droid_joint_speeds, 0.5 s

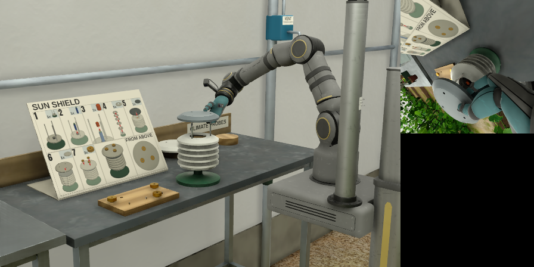R joints 22 29 23 93 48 88 54, 440 165 1055, -34 92 17, -1 18 -98, 0, tips 13 33 104, 19 44 104, 5 43 104. Torso joints 515. Base. Camera -687 1350 1355, 68 -70 -22, -72 -70 0

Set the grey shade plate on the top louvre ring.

[-0.01, 0.02, 0.00, 0.01, 0.00, -0.02, -0.02, 1.00, 0.000, 0.000, 0.000, 0.000, 0.000, 0.000, 0.000, 0.000, 0.000, 0.000, 0.000, 0.000, 0.000]
